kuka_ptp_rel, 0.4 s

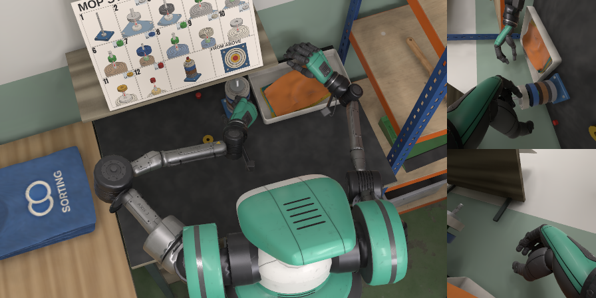R joints 46 5 5 46 115 -58 -104, 710 -119 134, 62 71 -34, 27 21 94, 20, tips 15 29 124, 21 64 125, 4 65 125, -12 64 122, -28 67 109. L joints 102 44 -108 122 23 -62 27, 540 78 159, 65 39 -65, -52 86 -1, 35, tips 15 -13 124, 15 -81 125, 6 -43 74, -10 -40 66, -21 -39 59. Torso joints 247. Base. Camera -278 143 1709, 41 -1 -91, -12 -99 -4

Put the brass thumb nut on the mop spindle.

R: PTP_REL {A1 -0.03, A2 -0.06, A3 0.02, A4 -0.16, A5 0.01, A6 -0.04, A7 -0.18}
L: PTP_REL {A1 -1.77, A2 4.45, A3 -2.76, A4 3.35, A5 -5.34, A6 -1.90, A7 3.55}
L: GRIP(34.4)
SET_torso({t1 1.0})
